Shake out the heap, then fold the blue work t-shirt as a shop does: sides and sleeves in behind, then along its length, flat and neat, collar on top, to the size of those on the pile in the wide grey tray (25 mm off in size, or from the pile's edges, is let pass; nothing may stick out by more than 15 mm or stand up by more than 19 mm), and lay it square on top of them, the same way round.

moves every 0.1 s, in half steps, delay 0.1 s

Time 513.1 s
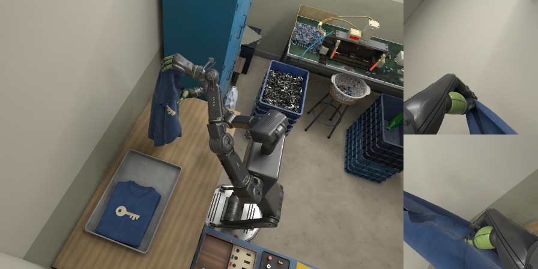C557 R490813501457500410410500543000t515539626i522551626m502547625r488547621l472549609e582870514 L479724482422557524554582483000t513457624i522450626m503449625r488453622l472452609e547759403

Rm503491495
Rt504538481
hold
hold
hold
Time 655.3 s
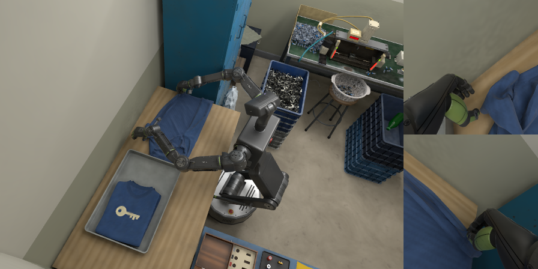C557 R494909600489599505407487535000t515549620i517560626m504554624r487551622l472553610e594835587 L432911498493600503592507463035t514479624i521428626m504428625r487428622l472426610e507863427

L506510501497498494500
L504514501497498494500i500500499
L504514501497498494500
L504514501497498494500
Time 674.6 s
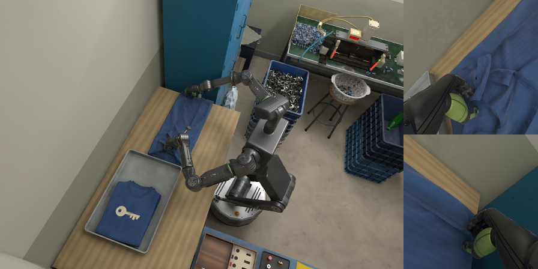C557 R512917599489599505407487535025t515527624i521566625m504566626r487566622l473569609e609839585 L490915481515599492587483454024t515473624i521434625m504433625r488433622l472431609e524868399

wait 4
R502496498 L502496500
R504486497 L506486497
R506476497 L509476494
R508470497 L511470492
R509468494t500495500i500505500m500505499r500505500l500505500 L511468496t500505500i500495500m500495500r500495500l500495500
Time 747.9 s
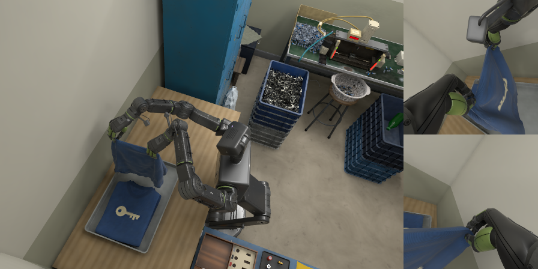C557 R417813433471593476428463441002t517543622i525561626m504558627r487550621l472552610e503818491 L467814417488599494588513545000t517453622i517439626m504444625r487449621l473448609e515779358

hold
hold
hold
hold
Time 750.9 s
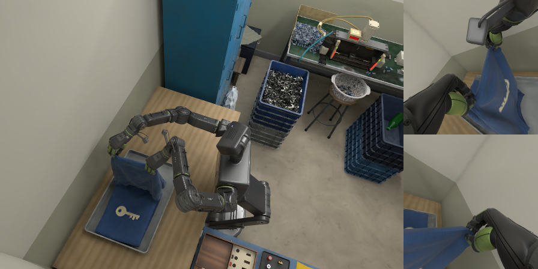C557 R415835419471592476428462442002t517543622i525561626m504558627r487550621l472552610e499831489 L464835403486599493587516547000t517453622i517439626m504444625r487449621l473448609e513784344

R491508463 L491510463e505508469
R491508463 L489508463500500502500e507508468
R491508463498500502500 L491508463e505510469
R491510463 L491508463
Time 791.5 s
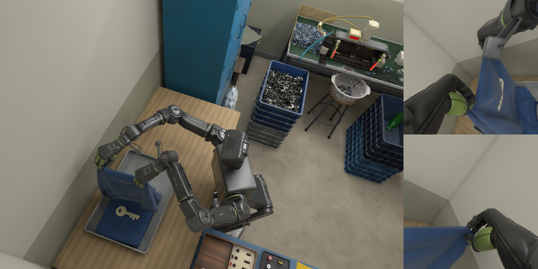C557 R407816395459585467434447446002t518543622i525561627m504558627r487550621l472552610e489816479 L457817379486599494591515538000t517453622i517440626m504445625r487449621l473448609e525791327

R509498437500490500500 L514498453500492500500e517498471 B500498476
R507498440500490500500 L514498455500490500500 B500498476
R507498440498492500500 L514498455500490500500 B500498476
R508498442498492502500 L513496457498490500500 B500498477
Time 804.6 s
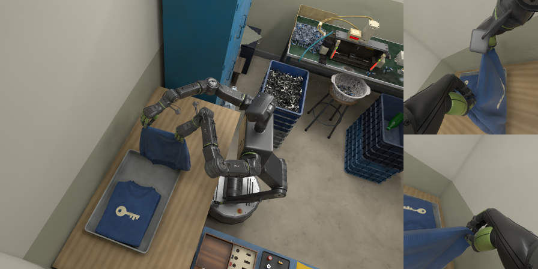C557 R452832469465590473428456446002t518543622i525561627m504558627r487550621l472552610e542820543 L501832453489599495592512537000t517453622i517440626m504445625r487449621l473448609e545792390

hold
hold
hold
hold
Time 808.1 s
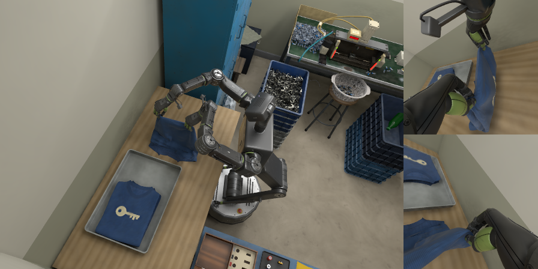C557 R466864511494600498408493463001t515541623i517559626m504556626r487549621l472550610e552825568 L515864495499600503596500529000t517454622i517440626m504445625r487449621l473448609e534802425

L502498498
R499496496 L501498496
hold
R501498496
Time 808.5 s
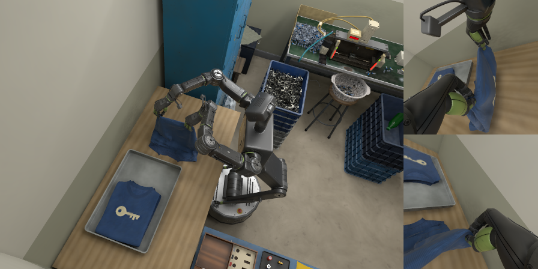C557 R466864511494600498408493463001t515541623i516559626m504556626r487549621l472550610e552825567 L515864495499600503596500529000t517454622i517440626m504445625r487449621l473448609e534802425

hold
hold
R501496494 L501498496
R495496485 L498498486500498500500 B499498497
R489496472500498500500 L491498475500496500500e499496484 B497495493
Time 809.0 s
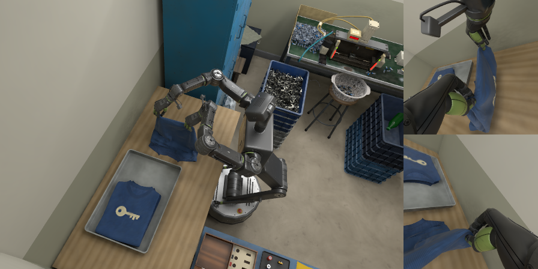C557 R465864510494600498407493463001t515541623i516559626m504556626r487549621l472550610e552825567 L514864494499600503596500529000t517454622i517440626m504445625r487449621l473448609e533802425

R485498460500494500500 L488498468500496500500e500494476 B496493488
R483496452500494500500 L487496464500494500500 B495491485
R478498443500494500500 L482498455500492500500 B493489482
R474498436500492500500 L477498449500492500500 B492488481
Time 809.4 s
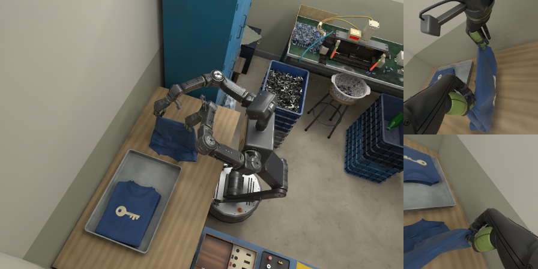C557 R465864510494600498407494463001t515541623i516559626m504556626r487549621l472550610e553826564 L514864494499600503596500529000t517454622i517440626m504445625r487449621l473448609e534801425

R474498436500492502500 L479496449500492500500 B493488481
R474496434500492502500 L478496447500492500500 B493488481
R472498436500494502500 L479498449500492500500 B493488481
R478498443500494500500e476500435 L482498455500494500500 B494489482
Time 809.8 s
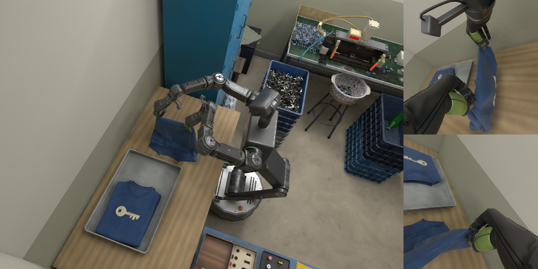C557 R465864510494600498408494462001t515541623i516559626m504556626r487549621l472550610e556827559 L515864494499600504596499529000t517454622i517440626m504445625r487449621l473448609e534802425

R481498453500494500500 L485498460498494500500 B495491485
R485496464500496502500 L486498470 B496493489
R491498475 L493498481500498500500 B497495493
R496498489 L498498490
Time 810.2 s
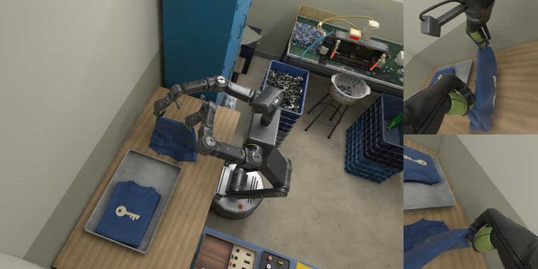C557 R466864511494600498408493463001t515541623i516559626m504556626r487549621l472550610e558827555 L515864495499600503596500529000t517454622i517440626m504445625r487449621l473448609e535803425

R501498496500500500500
hold
hold
hold
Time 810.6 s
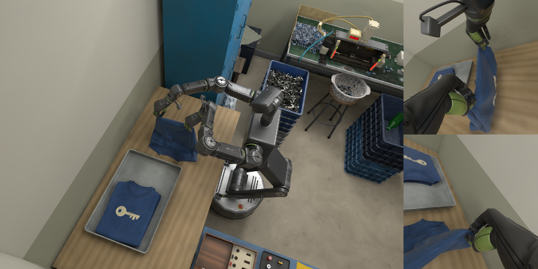C557 R465864510494600498408494462001t515541623i516559626m504556626r487549621l472550610e558827554 L514864494500600503596500529000t517454622i517440626m504445625r487449621l473448609e535803425

hold
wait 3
L502498500
hold
hold
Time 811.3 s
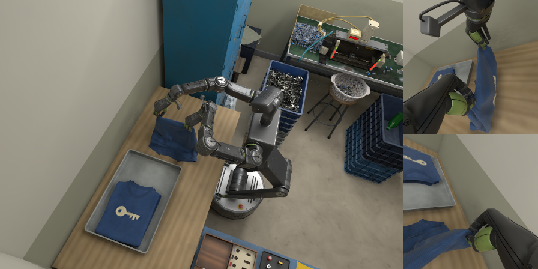C557 R465864510494600498408493463001t515541623i516559626m504556626r487549621l472550610e558827554 L515864494499600503596500529000t517454622i517440626m504445625r487449621l473448609e535803425

R509516515 L509516515
R514534530500502498500 L513534528502502502500
R515542538500504498500 L515542536504504501500
R515542538500504498500 L515542536504502501500
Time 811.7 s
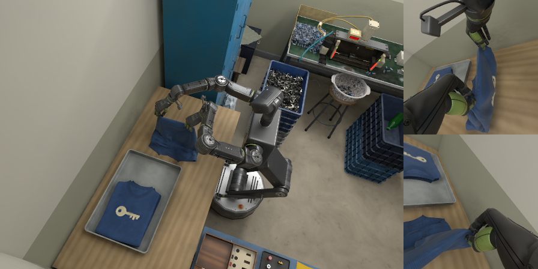C557 R467870515494600498407494464001t515541623i516559626m504556626r487549621l472550610e560830560 L516870499499600505596500528000t517453622i517440626m504445625r487449621l473448609e533806429

R517542536 L517542536504502501500
R516540534500502498500 L514540534
R516540534502502498500 L514540534504502501500
R514540534502502498500 L514540534504502501500e497520537
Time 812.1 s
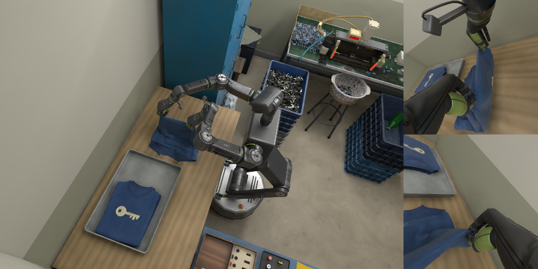C557 R470879523496600498406496465001t515541623i516559626m504556626r487549621l472550610e562835568 L519880507498600507596500526000t517453622i517440626m504445625r487449621l473448609e531811438

R515540536502504498500 L514538532504504501500e498518537
R514538534500504498500 L514536534504504501500
R514536532500504498500e507512519 L514536534
R514536534502504498500 L514538532502504502500
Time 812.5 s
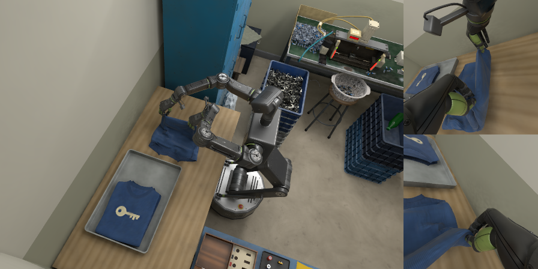C557 R472889531497600499405497468001t515541623i516559626m504556626r487549621l472550610e565838574 L521889515498600510597500524000t517453622i517440626m504445625r487449621l473448609e531815446

R514534534502504498500 L514536532504504501500
R514538534502504498500 L514538532504504501500
R512534534502504498500 L514536532504504501500
R514534530 L514532530
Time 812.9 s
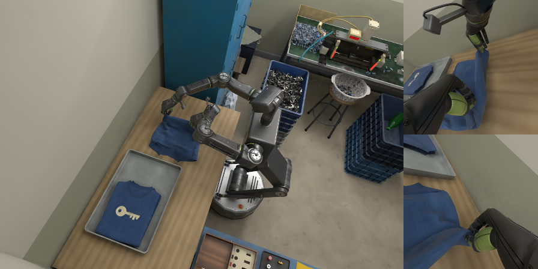C557 R475897539499600500404499470001t515541623i516559626m504556626r487549621l472550610e568842578 L524897522497599512598500521000t517453622i517440626m504445625r487449621l473448609e531821453

R509520519500502498500 L509518519502502500500
hold
L502498498
L501498496
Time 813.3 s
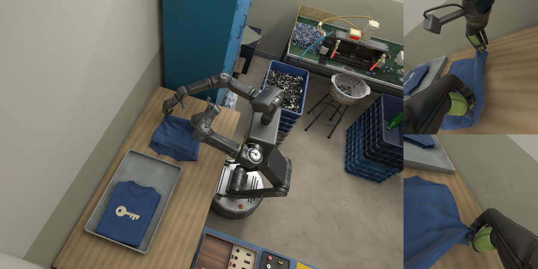C557 R476900541500600500404500471001t515541623i516559626m504556626r487549621l472550610e569843580 L525900525497599513598500520000t517453622i517440626m504445625r487449621l473448609e531823456

R502500498 L502500498
R506514511 L506514511e499522508
R511528526 L510528525502500500500e500548520
R514536534502500500500e513516516 L512536532e501562526
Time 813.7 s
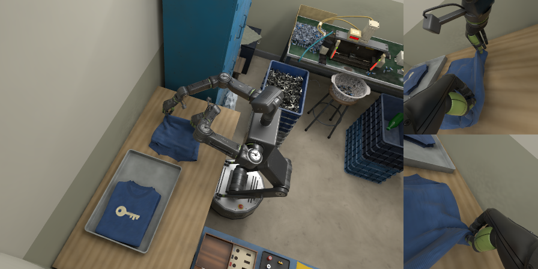C557 R477903544500600500404500471001t515541623i516559626m504556626r487549621l472550610e570846581 L526903528497599514598500521000t517453622i517440626m504445625r487449621l473448609e531828458

R514536532e511514514 L512538534e504564532
R514538532e512520512 L514538532e509564527
R512536530e514522512 L514536530e507558527
R507522519e509514506 L509522519e507540517
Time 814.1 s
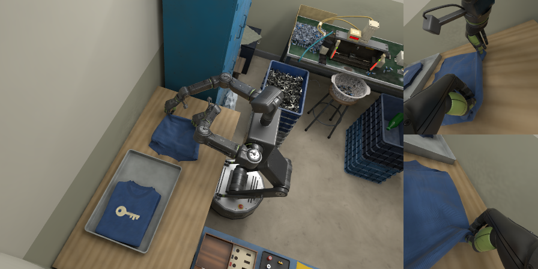C557 R479911552500600500404500471001t515541623i516559626m504556626r487549621l472550610e573849585 L528912535497599514598500521000t517453622i517440626m504445625r487449621l473448609e532841464

L505506505
R502498498 L502498498502500502500
hold
hold
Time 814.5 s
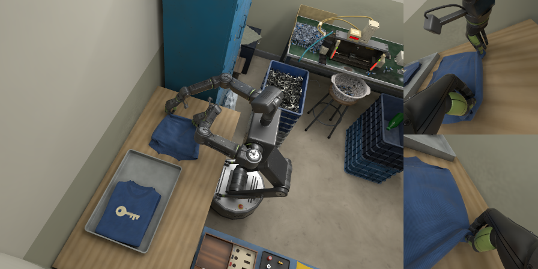C557 R479913553500600500404500471001t515541623i516559626m504556626r487549621l472550610e573850585 L529913536497599514598500521000t517453622i517440626m504445625r487449621l473448609e533843465

hold
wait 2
R501506492 L499508492
R497516484 L495516485e493520485
R494514479 L494512479e490524477
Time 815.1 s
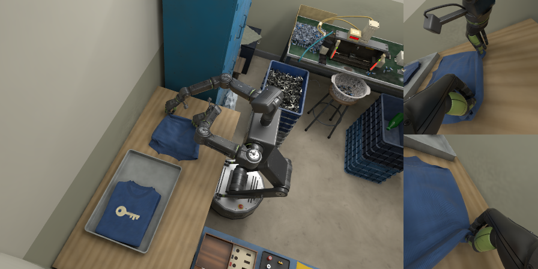C557 R479914551500600500404500471001t515541623i516559626m504556626r487549621l472550610e572851584 L528915535497599514598500520000t517453622i517440626m504445625r487449621l473448609e532845464

R493504475 L493502475e489522474
R493500473 L493500475e492518477
R493502473 L491500473e492516477
R493504473 L493502473e491518475
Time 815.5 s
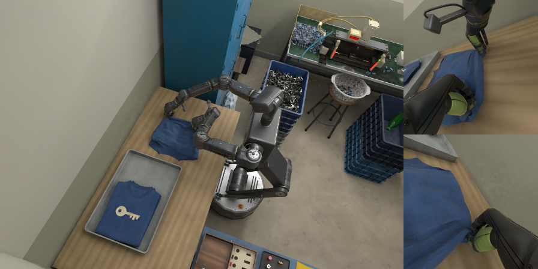C557 R477915547500600500404500471001t515541623i516559626m504556626r487549621l472550610e570851581 L526915530497599514598500521000t517453622i517440626m504445625r487449621l473448609e530849458

R495502474 L493500475e491514475
R497498484 L497498484e495508485
R501500492
hold
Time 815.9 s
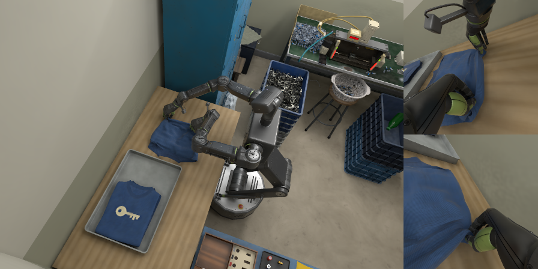C557 R476915543500600500404500471002t515541623i516559626m504556626r487549621l472550610e569851579 L526915527497599515598500521000t517453622i517440626m504445625r487449621l473448609e529851454

hold
hold
hold
R498500486 L498498488
R496500476 L494498477
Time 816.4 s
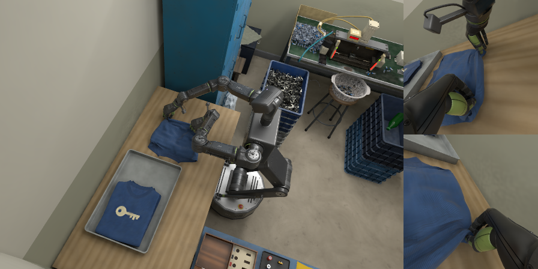C557 R476915543500600500404500471002t515541623i516559626m504556626r487549621l472550610e568851578 L526915527497599514598500521000t517453622i517440626m504445625r487449621l473448609e529851454

R493500471 L491498471
R493500473i503479491 L493498475t502476486i503522491m500508496
R497500482t503520491i504485494m500494496r500505501l499505500 L497498484t501486492i503515494m500502497r500495501l499495500
R501500494t501498499i505503500m500508500r500511500l499513501 Lt499507500i504501498m500492500r500486501l498487501
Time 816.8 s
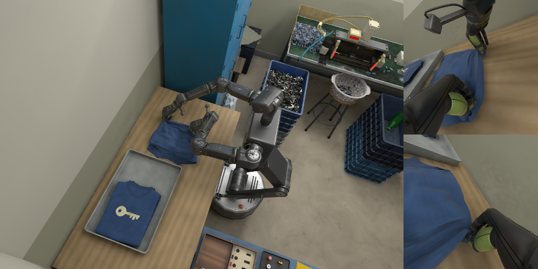C557 R475915538500600500404500471001t514541623i516559626m504556626r487549621l472551610e566851575 L524915522497599515598500521000t518453622i517440626m504445625r487449621l473448609e527850449

Rt501483501i503510500m500517501r499521500l500521500 Lt497522502i503490499m500488500r500481501l498482500
Rt499480501i502512499m500513499r500517500l501516500 Lt496525503i502488500m500485502r501487500l500487500
Rt500480501i501511499m500509499r501511500l501508499 Lt497524502m500490501r500491499l501492499
Rt500491501i501505500m500502499r501505500l501505499 Lt499511500i500496500r500496499l502495499
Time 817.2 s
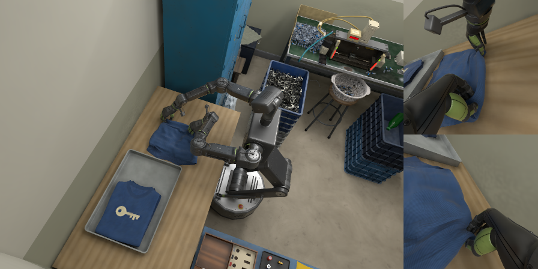C557 R475916538500600500404500471029t515526624i520569625m504570626r487569622l472570610e566851575 L524915522497599514598500521028t515474624i521430625m504431625r488432622l471430610e527850449

Rt500499500r500502500 Lt500502500
Ri500499500 Lt500497500l501498500
hold
R502496498 Lt500498500
hold
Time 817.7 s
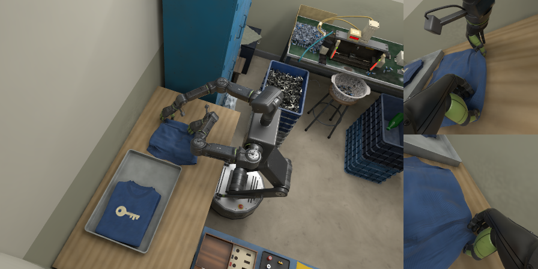C557 R475915538500600500404500471035t515522624i521571625m504572625r487572622l473574609e566851575 L524915522497599514598500521035t515478624i521429625m504429625r487428621l473426609e527850449

R502496498
hold
R502496498 L500496498
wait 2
R502496500
R502494500 L502496498
R502486500 L502486498
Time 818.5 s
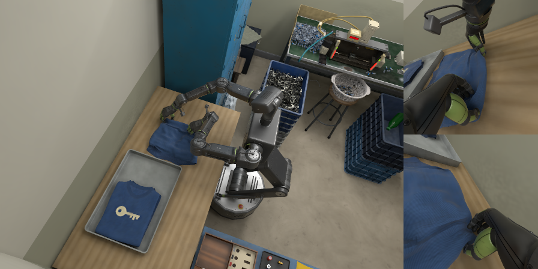C557 R474915538500600500404500471035t515522624i521571625m504572625r487572622l473574609e566851575 L524915522497599514598500521035t515478624i521429625m504429625r487428621l473426609e527850449

R504476497 L502476500
R504472497 L502474500
R502470498 L504470497
R504458501500506500500 L507456493496506499500e497470496
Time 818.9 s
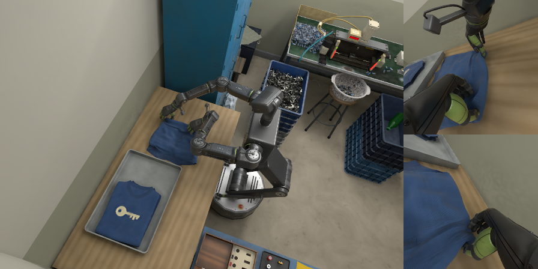C557 R475911538500600500404500471035t515522624i521571625m504572625r487572622l473574609e566849576 L524911522497599514598500521035t515478624i521429625m504428625r487428621l473426609e527848449

R504444501500512500500 L508444490494514499500e495456493
R507436503500516500500e503458508 L512438490494516499500
R508438501500516500500e503458504 L512436490494516499500
R507436503500514500500 L510436490494514499500
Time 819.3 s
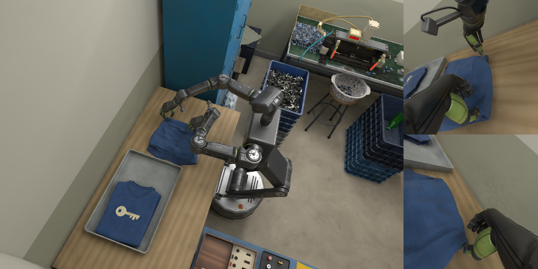C557 R475899539500600500402500480035t515522624i521571625m504572625r487572622l473574609e567840578 L526899520499599511599500512035t515478624i521429625m504428625r487428621l473426609e526838446

R507442503500514500500 L512442490494514499500
R504462499 L509464492496510499500
R502486498 L504486497
hold
